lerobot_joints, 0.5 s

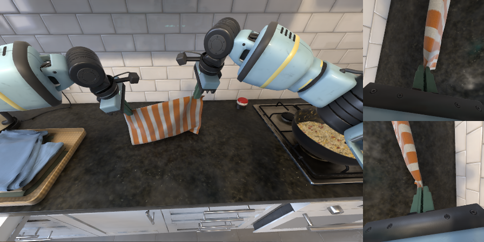R joints 111 22 -77 84 82 -87 -38, 578 -56 1152, 33 19 -93, 92 15 36, 2. L joints 121 47 -97 106 86 -73 -23, 538 197 1104, 37 -14 -92, -92 -14 -36, 3. Torso joints 482. Base. Head 0 42. Camera 143 0 1411, 74 0 -67, 0 -100 0
{"right_j1.pos": 111.2, "right_j2.pos": 21.6, "right_j3.pos": -76.7, "right_j4.pos": 83.9, "right_j5.pos": 81.6, "right_j6.pos": -86.8, "right_j7.pos": -38.3, "right_grip.pos": 2, "left_j1.pos": 120.8, "left_j2.pos": 46.5, "left_j3.pos": -97.2, "left_j4.pos": 105.8, "left_j5.pos": 85.9, "left_j6.pos": -72.6, "left_j7.pos": -22.6, "left_grip.pos": 3, "t1.pos": 482.1, "forward.pos": 0.0, "left.pos": 0.0, "turn_left.pos": 0.0, "pan.pos": 0.0, "tilt.pos": 41.9}

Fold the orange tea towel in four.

{"right_j1.pos": 111.0, "right_j2.pos": 21.7, "right_j3.pos": -76.9, "right_j4.pos": 84.8, "right_j5.pos": 81.1, "right_j6.pos": -87.1, "right_j7.pos": -36.9, "right_grip.pos": 0, "left_j1.pos": 120.4, "left_j2.pos": 46.7, "left_j3.pos": -97.1, "left_j4.pos": 105.7, "left_j5.pos": 86.0, "left_j6.pos": -72.2, "left_j7.pos": -23.7, "left_grip.pos": 0, "t1.pos": 482.1, "forward.pos": 0.0, "left.pos": 0.0, "turn_left.pos": 0.0, "pan.pos": 0.0, "tilt.pos": 41.9}
